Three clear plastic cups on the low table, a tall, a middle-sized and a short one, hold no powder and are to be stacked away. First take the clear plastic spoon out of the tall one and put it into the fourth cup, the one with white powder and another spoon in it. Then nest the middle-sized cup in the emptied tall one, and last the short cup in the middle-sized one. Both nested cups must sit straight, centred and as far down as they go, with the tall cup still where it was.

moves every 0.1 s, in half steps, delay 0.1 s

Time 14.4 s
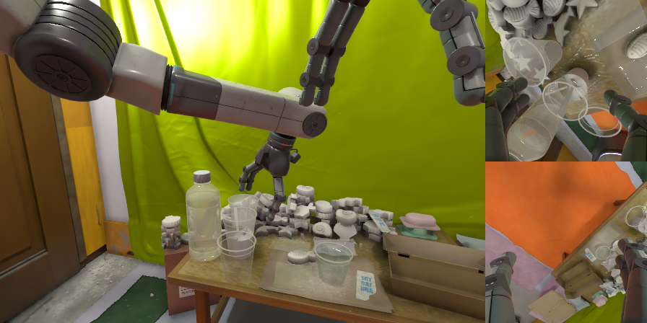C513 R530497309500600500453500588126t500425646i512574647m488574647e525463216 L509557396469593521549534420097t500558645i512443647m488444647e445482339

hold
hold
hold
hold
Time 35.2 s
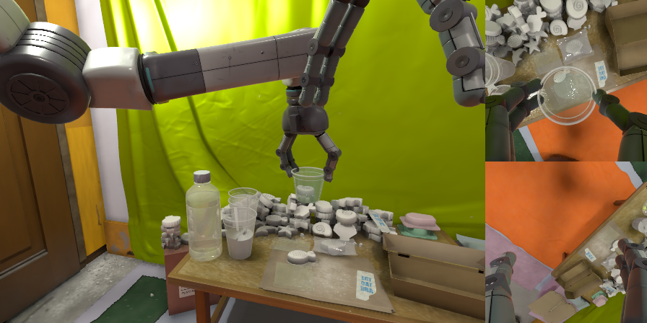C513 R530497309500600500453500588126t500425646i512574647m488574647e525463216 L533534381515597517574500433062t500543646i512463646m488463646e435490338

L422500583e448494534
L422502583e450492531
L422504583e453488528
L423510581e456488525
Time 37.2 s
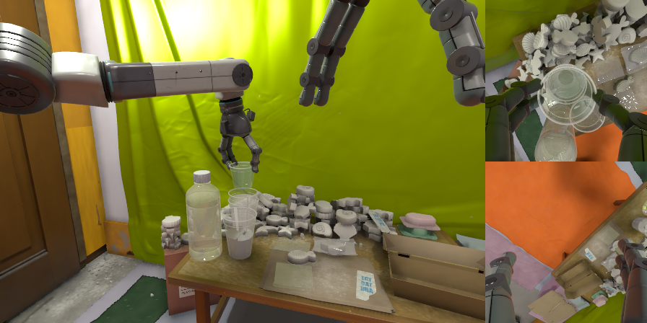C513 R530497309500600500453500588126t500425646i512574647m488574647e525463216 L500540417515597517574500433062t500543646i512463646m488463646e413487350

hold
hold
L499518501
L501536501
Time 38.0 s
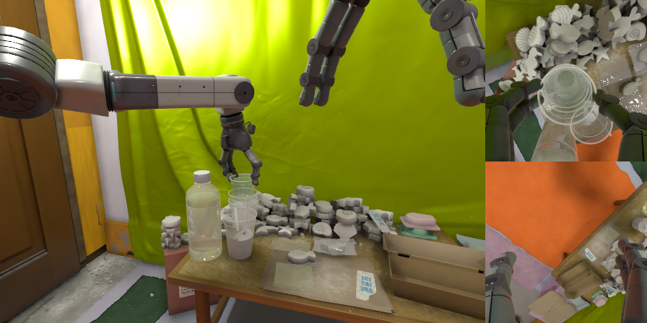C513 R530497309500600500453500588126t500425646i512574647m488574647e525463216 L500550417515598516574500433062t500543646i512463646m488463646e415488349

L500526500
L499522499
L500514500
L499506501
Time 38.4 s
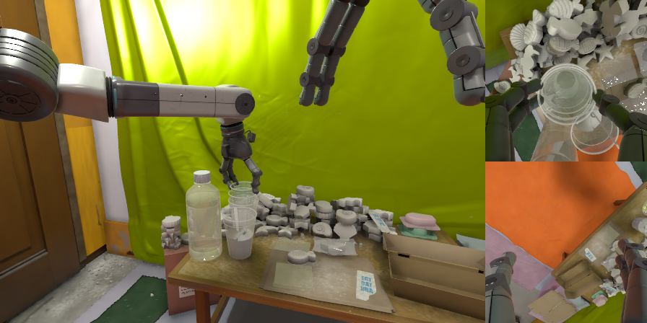C513 R530497309500600500453500588126t500425646i512574647m488574647e525463216 L500555417515597516574500433062t500543646i512463646m488463646e417489347

hold
hold
hold
hold
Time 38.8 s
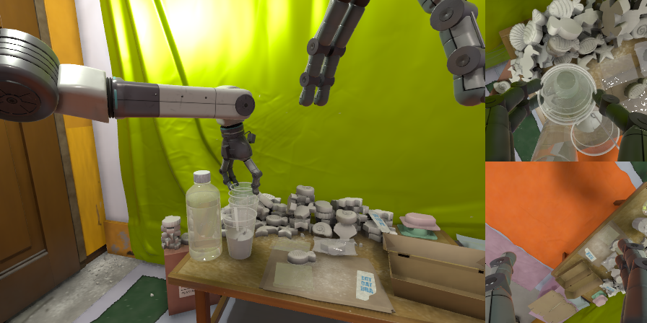C513 R530497309500600500453500588126t500425646i512574647m488574647e525463216 L500555417515597517574500433062t500543646i512463646m488463646e417490347

Li500502500m500502500
Lt500498500i500501500m500501500
Lt500501500i500499500m500499500
Li500499500
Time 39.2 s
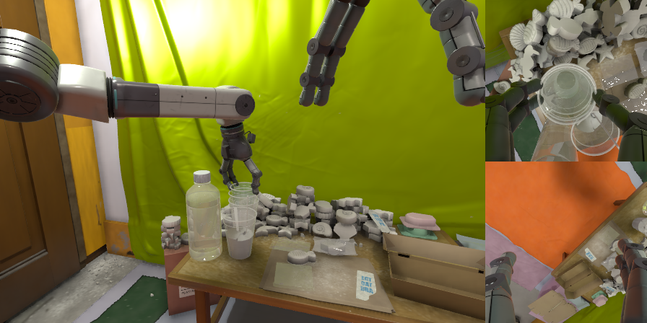C513 R530497309500600500453500588126t500425646i512574647m488574647e525463216 L500555417515597517574500433063t500543646i512463646m488463646e417490347

Lt500502500i500498500m500498500
Lt500503500i500497500m500498500
Lt500504500i500496500m500496500
Lt500509500i500489500m500488500
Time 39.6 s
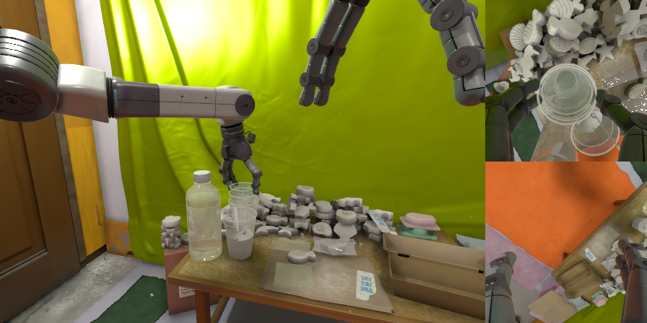C513 R530497309500600500453500588126t500425646i512574647m488574647e525463216 L500555417515597517574500433068t500545646i512460646m488461646e417490347

Lt500512500i500485500m500484500
Lt500509500i500487500
Lt500504500
hold
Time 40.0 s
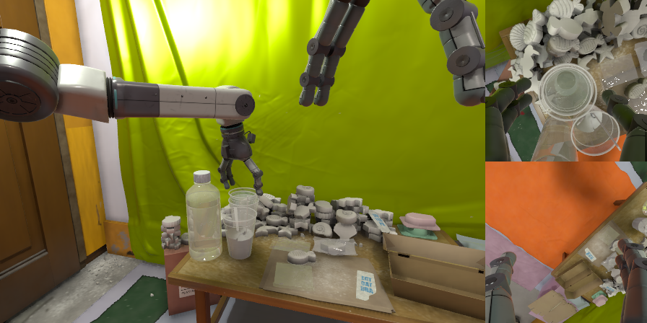C513 R530497309500600500453500588126t500425646i512574647m488574647e525463216 L500555417515597517574500433093t500556646i512447647m488446647e417490347

hold
hold
hold
hold
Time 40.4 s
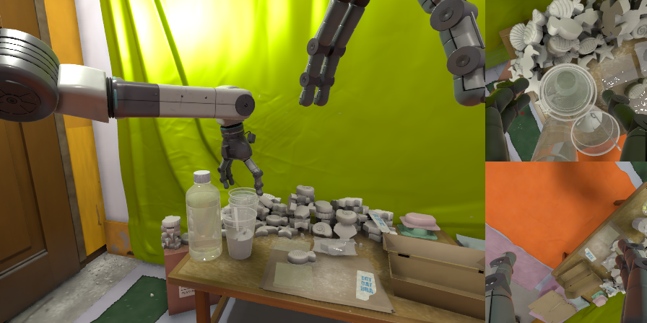C513 R530497309500600500453500588126t500425646i512574647m488574647e525463216 L500555417515597517574500433094t500556646i512445646m488445646e417490347

hold
hold
hold
hold
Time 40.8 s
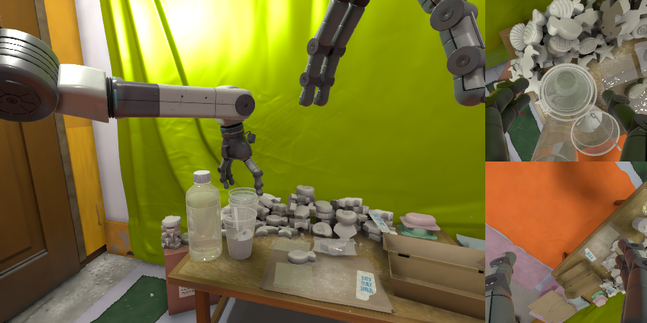C513 R530497309500600500453500588126t500425646i512574647m488574647e525463216 L500555417515597517574500433094t500556646i512445646m488445646e417490347

hold
L500484500
L500460500
L499434501e484484518
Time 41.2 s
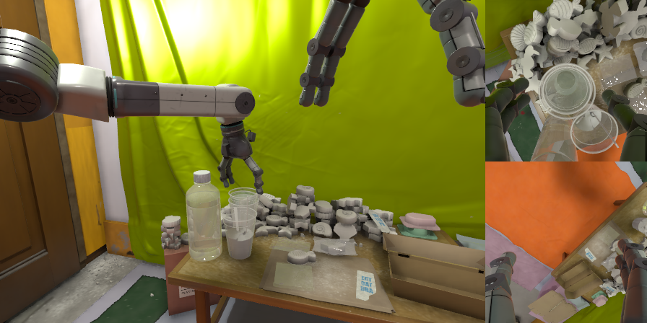C513 R530497309500600500453500588126t500425646i512574647m488574647e525463216 L500553417515597517574500433094t500556646i512445646m488445646e417489347

L497420500
L497424500
L499440499
L499464501
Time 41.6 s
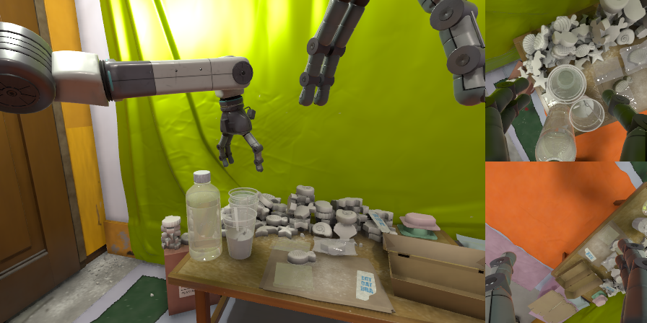C513 R530497309500600500453500588126t500425646i512574647m488574647e525463216 L500537417515597517574500433094t500556646i512445646m488445646e413487351

hold
hold
hold
hold
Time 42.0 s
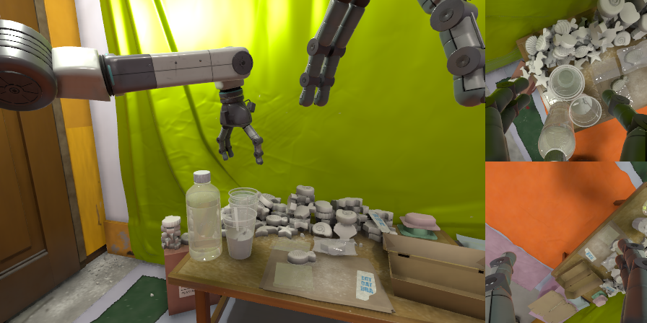C513 R530497309500600500453500588126t500425646i512574647m488574647e525463216 L500534417515597517574500433094t500556646i512445646m488445646e413486351

hold
hold
hold
hold
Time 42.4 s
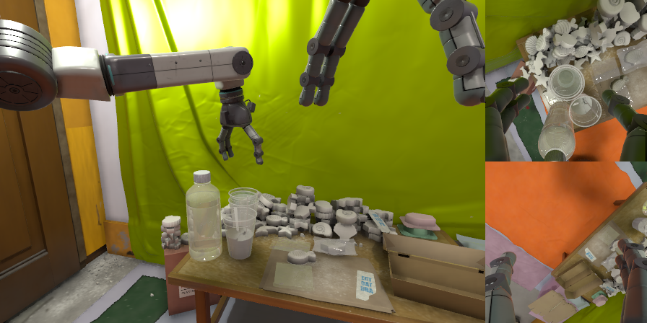C513 R530497309500600500453500588126t500425646i512574647m488574647e525463216 L500534417515597517574500433094t500556646i512445646m488445646e413486351

hold
hold
hold
hold
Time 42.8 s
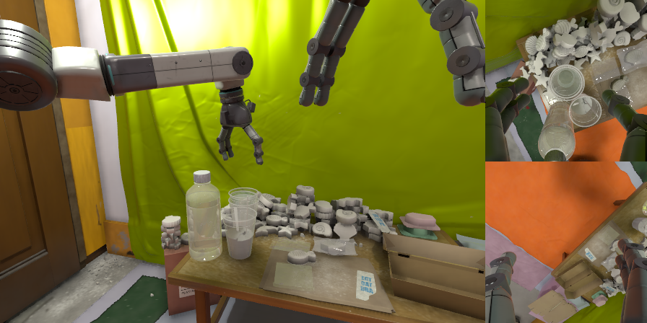C513 R530497309500600500453500588126t500425646i512574647m488574647e525463216 L500534417515597517574500433094t500556646i512445646m488445646e413486351

hold
hold
hold
hold
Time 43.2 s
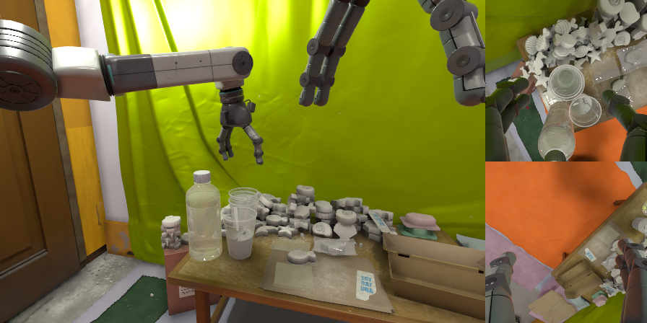C513 R530497309500600500453500588126t500425646i512574647m488574647e525463216 L500534417515597517574500433094t500556646i512445646m488445646e413486351

hold
hold
hold
hold
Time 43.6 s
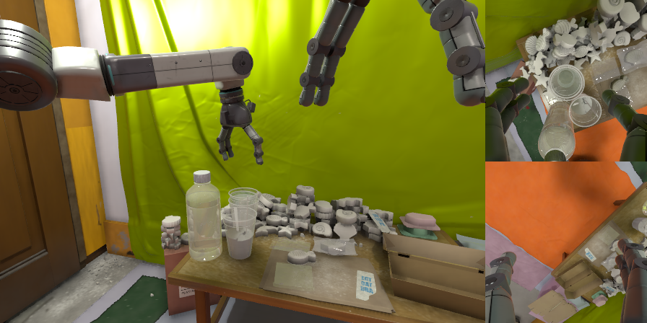C513 R530497309500600500453500588126t500425646i512574647m488574647e525463216 L500534417515597517574500433094t500556646i512445646m488445646e413486351

done
